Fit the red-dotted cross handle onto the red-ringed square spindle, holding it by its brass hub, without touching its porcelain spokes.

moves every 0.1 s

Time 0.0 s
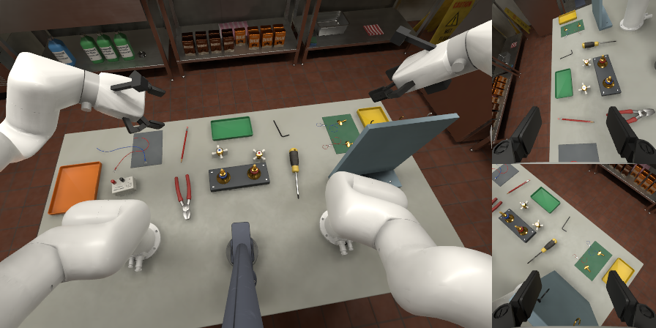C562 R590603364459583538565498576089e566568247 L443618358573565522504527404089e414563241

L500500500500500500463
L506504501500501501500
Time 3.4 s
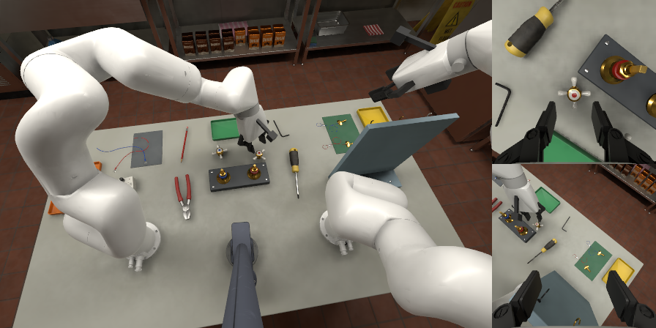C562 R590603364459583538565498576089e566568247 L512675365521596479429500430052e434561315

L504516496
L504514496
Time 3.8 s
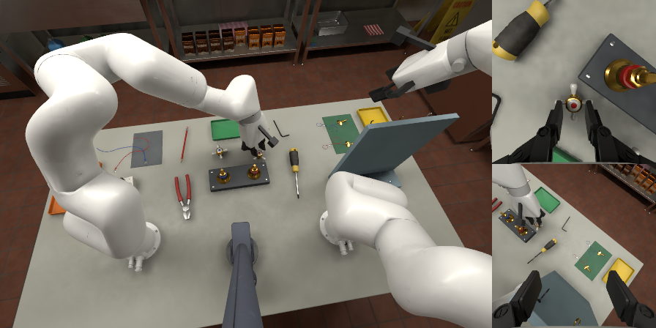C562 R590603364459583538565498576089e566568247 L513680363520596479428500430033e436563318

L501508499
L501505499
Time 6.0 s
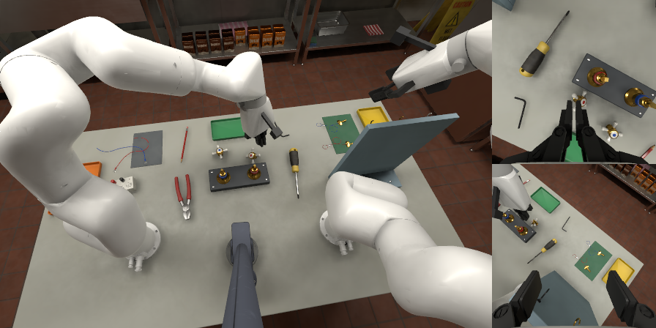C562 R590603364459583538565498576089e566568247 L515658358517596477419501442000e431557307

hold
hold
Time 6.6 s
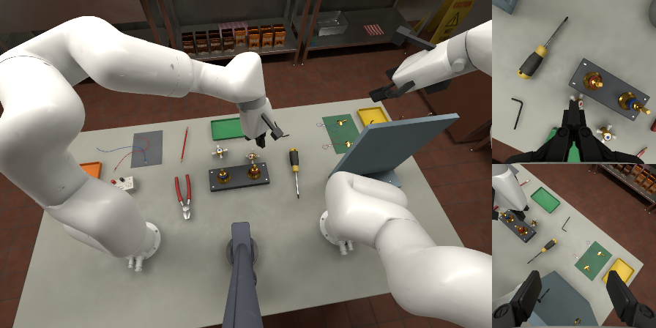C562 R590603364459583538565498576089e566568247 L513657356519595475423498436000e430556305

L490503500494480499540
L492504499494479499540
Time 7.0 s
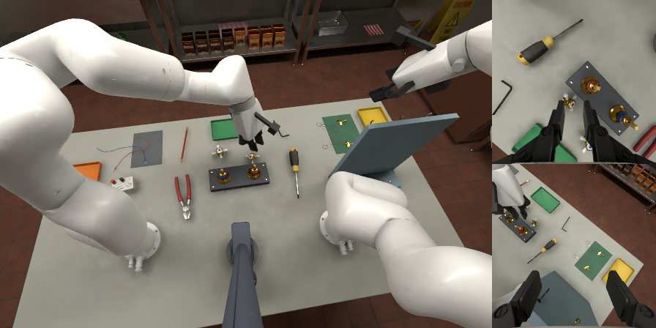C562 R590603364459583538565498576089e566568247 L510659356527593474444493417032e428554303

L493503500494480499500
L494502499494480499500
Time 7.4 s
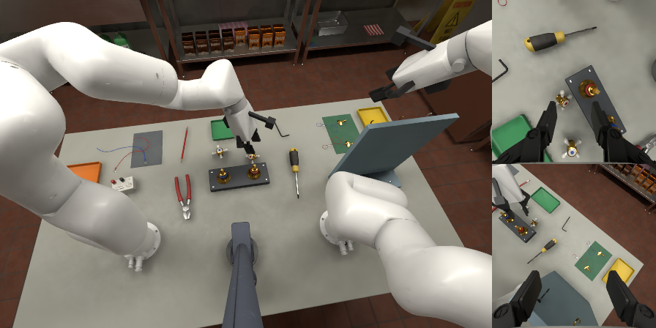C562 R590603364459583538565498576089e566568247 L507660356535590475468486406050e426553300

L494503500495480498500
L494503500494480499500
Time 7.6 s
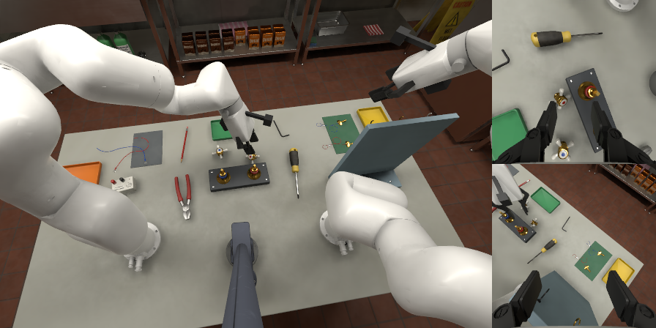C562 R590603364459583538565498576089e566568247 L506660356540589477481483403050e425553298

L494502500494480499500
L494502500494480499500
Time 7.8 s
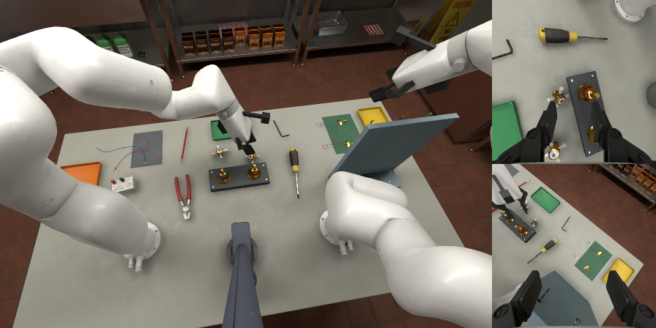C562 R590603364459583538565498576089e566568247 L505661356543588479494479402050e425553297

L494502500495480499500
L495503500495480499500
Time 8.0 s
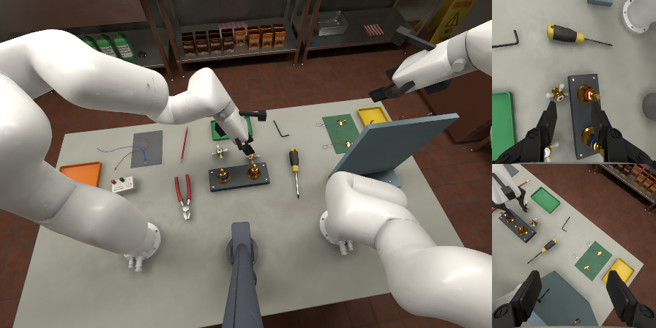C562 R590603364459583538565498576089e566568247 L504661356547587482507475403050e424552295

L494504500494480499500
L494503500494480499500
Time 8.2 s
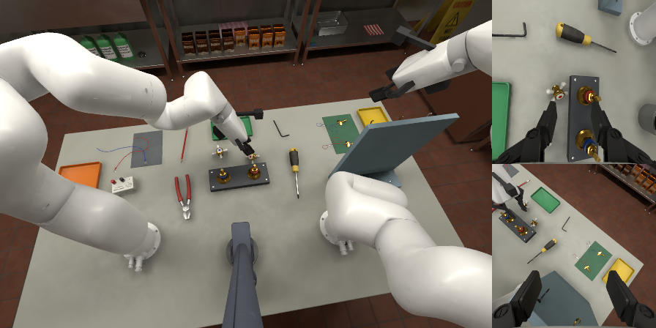C562 R590603364459583538565498576089e566568247 L503662356549586485520472406050e424552293

L494503500494479499500
L495503500494479499500
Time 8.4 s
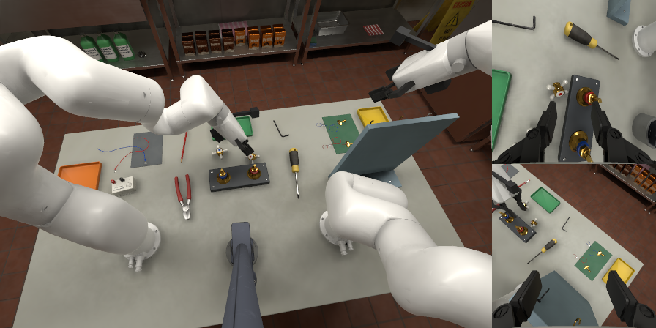C562 R590603364459583538565498576089e566568247 L501662356552585488533468411050e423551291

L495504500494480499500
L495505500494480499500
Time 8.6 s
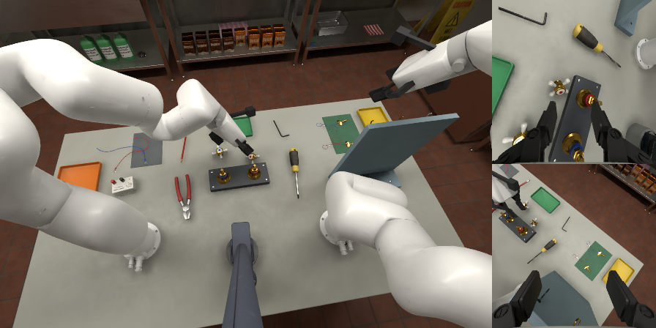C562 R590603364459583538565498576089e566568247 L500663356554584492545464418050e423551290

L495504500495480499500
L495505500495480499500
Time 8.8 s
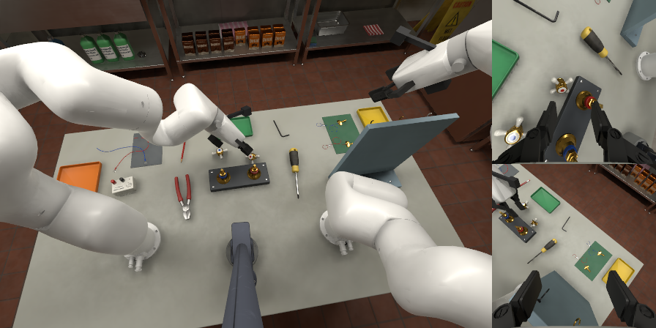C562 R590603364459583538565498576089e566568247 L500664356555583496555460427050e423551289

L495506501495480499500
L495507501494480499500
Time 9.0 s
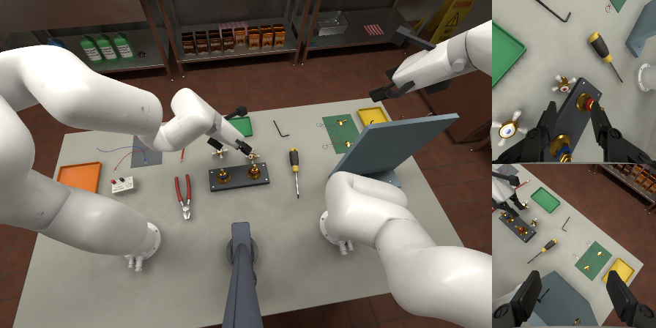C562 R590603364459583538565498576089e566568247 L498665356556583501564457436050e423551288

L496507501494480499500
L497509501494480499500
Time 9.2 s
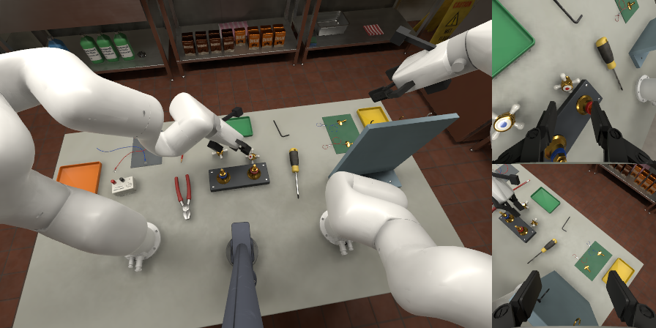C562 R590603364459583538565498576089e566568247 L498666356556583505572454448050e423551288

L500510501494480499500
L502512501495481500500
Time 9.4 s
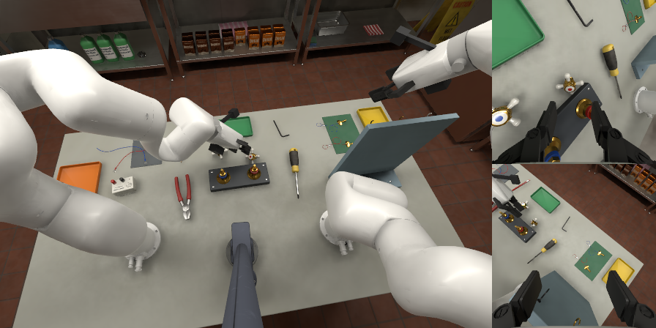C562 R590603364459583538565498576089e566568247 L497668357556582509578452460050e423551289

L505513502496483500500
L506515502497490500500
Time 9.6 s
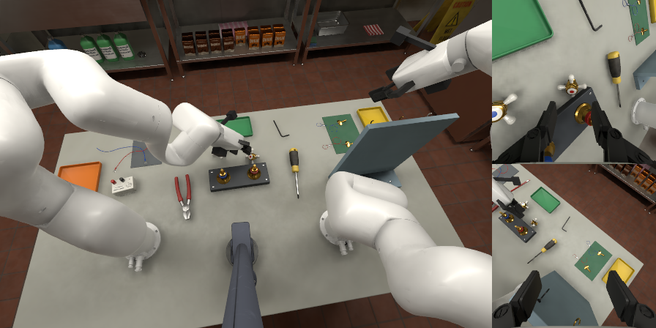C562 R590603364459583538565498576089e566568247 L498671357555583513582451471050e425552292

L506516501
L505511501500499500500
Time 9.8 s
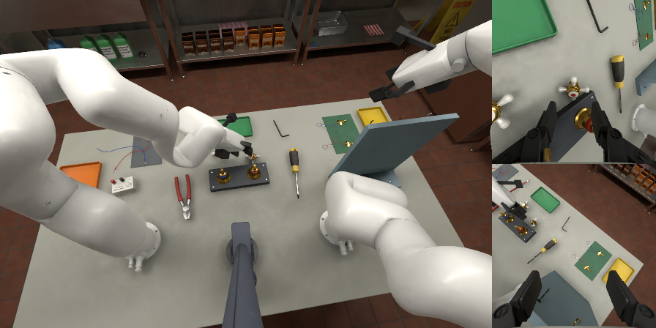C562 R590603364459583538565498576089e566568247 L499674357554583514583450475050e427553296

L503506500
hold
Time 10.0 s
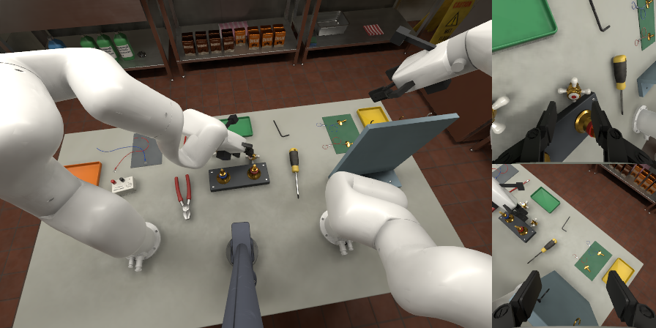C562 R590603364459583538565498576089e566568247 L500675357554583514583450475050e428553297

hold
hold
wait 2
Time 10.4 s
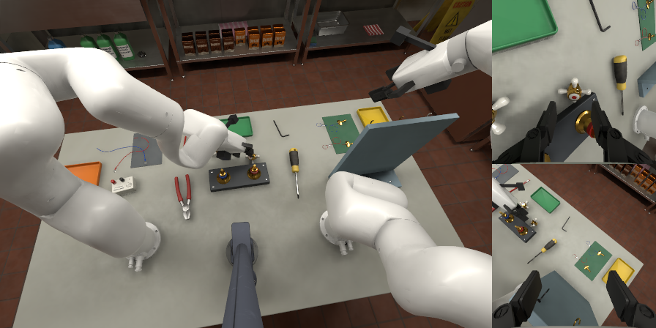C562 R590603364459583538565498576089e566568247 L500675357554583514583450475050e428553298

L503505502500501500482
L507510502
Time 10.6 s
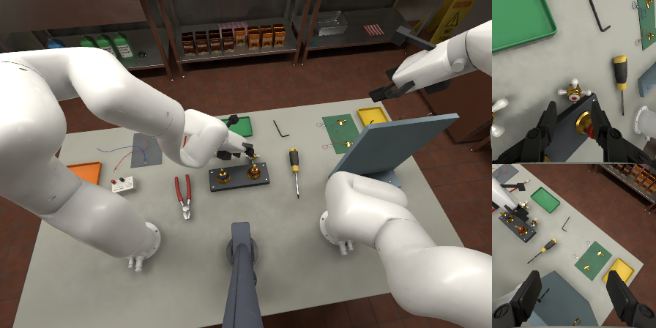C562 R590603364459583538565498576089e566568247 L500676358554583514583450474050e428553298

L509514502500502500500
L509512502
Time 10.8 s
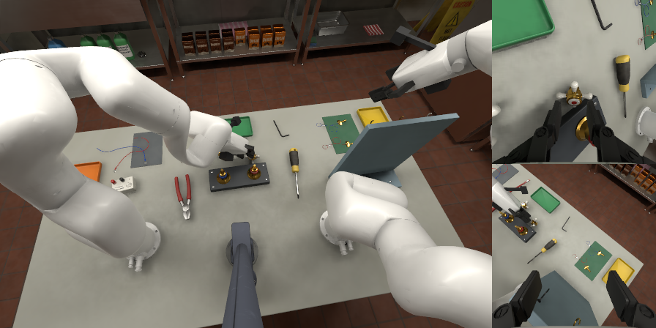C562 R590603364459583538565498576089e566568247 L503679358555583513582450473033e430555302

L507512502
L506509502
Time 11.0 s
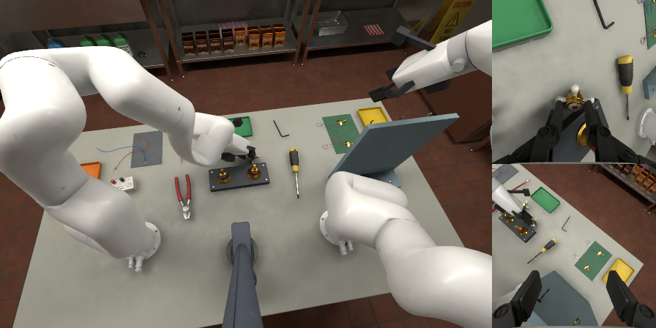C562 R590603364459583538565498576089e566568247 L504682358555583513582450473032e431556305

L505507501
L503504501
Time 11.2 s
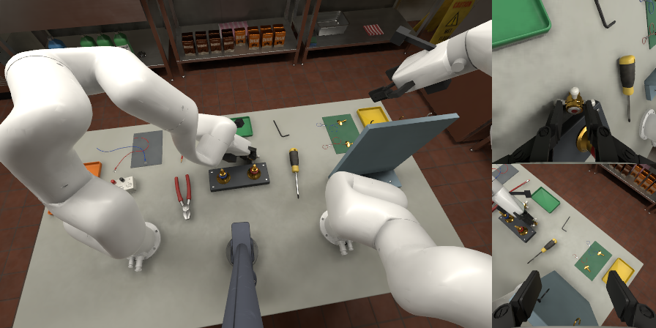C562 R590603364459583538565498576089e566568247 L505682359555583513582450473032e432557307

hold
hold
hold
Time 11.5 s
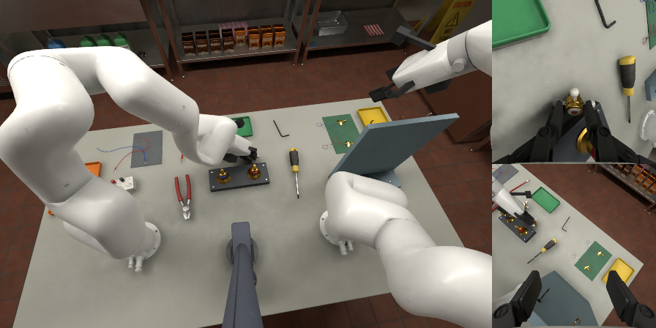C562 R590603364459583538565498576089e566568247 L505683359555583513582450473032e433557308

L500500500499500500468
hold
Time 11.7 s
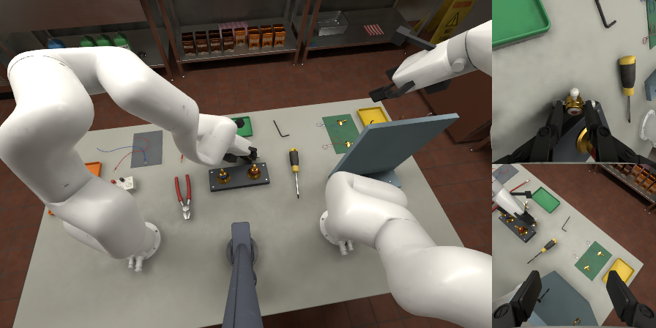C562 R590603364459583538565498576089e566568247 L505683359555583513582450473031e433557308

L500500500
hold
